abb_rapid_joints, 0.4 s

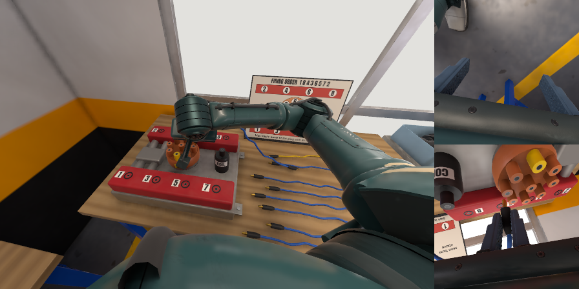R joints 79 28 -76 122 45 -107 102, 467 -86 1016, 63 -10 -77, 30 94 13, 14. L joints 4 45 -97 60 -2 -14 96, 53 375 425, -1 -2 -100, 1 100 -2, 110. Torso joints 386. Base. Head -20 43. Camera 107 -28 1319, 69 -25 -68, -34 -94 0
T_ROB_R: MoveAbsJ [78.9,28.3,-75.9,122.4,45.1,-106.9,102.1], vmax, fine, tool0;
T_ROB_R: g_MoveTo 14.4;
T_ROB_L: MoveAbsJ [3.8,45.0,-96.5,59.6,-1.6,-13.5,95.6], vmax, fine, tool0;
T_ROB_L: g_MoveTo 110.0;
Set_torso [386.0];
Set_base [0.0,0.0,0.0];
Set_head [-20.0,43.0];

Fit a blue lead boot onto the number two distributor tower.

T_ROB_R: MoveAbsJ [86.8,20.7,-87.3,119.6,44.7,-105.3,101.9], vmax, fine, tool0;
T_ROB_R: g_MoveTo 0.0;
T_ROB_L: MoveAbsJ [3.8,44.8,-96.5,59.3,-1.7,-13.4,95.6], vmax, fine, tool0;
Set_torso [386.9];
Set_base [-0.2,0.0,0.0];
